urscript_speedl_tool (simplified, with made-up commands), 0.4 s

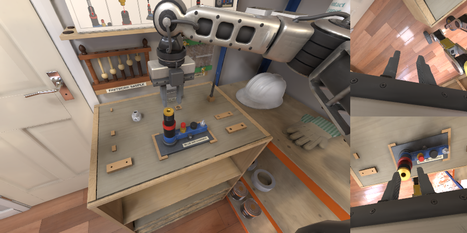R -10 257 337, -1 100 1, 94 0 34, 35. L -362 231 111, 0 100 0, 85 0 -53, 35. Base. Head -13 44. Camera 470, 0 69 72, 100 0 0

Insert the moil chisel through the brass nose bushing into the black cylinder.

right: speedl(in_tool([0.120, 0.184, -0.061, -0.01, 0.19, 0.17]), a=5)
right: rq_move(189)
left: speedl(in_tool([0.000, 0.000, 0.000, 0.00, 0.00, 0.00]), a=5)
left: rq_move(174)
set_base([0.000, 0.000, 0.000])
set_head([0.00, 0.00])
